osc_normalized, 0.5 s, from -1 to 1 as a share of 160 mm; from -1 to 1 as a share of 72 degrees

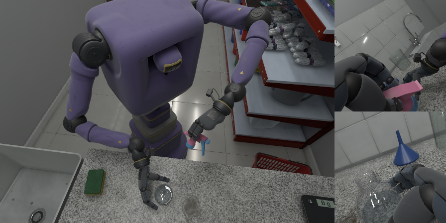R 529 -309 51, 79 37 -49, 42 -91 -1, 83, tips 16 -12 104, 26 92 107, 7 92 107. L 480 -106 205, 4 -44 -90, -12 89 -44, 11, tips 17 -26 105, 26 -53 106, 7 -53 106. Camera 671 -374 774, -48 35 -80, 61 79 -1

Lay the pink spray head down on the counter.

[-0.277, 0.014, 0.475, -0.055, 0.042, 0.221, -1.00, 0.000, 0.000, 0.000, 0.000, 0.000, 0.000, 0.000, 0.000, 0.000, 0.000, -0.003, 0.000, 0.000, 0.000, 0.000, 1.00, 0.000, 0.000, 0.000, 0.000, 0.000, 0.000, 0.000, 0.000, 0.000]
